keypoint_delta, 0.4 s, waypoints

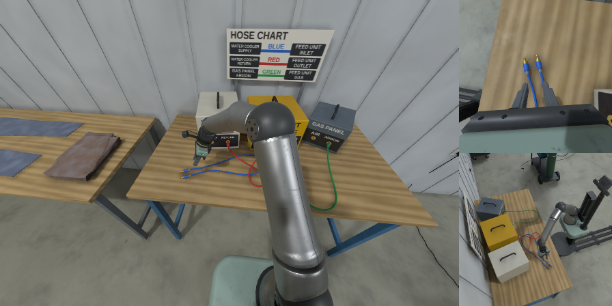R -172 579 518, -41 91 -6, -15 0 99, 30. Camera 1515, 0 71 70, 100 0 0

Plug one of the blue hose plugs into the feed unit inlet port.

R470517486513499481495499476
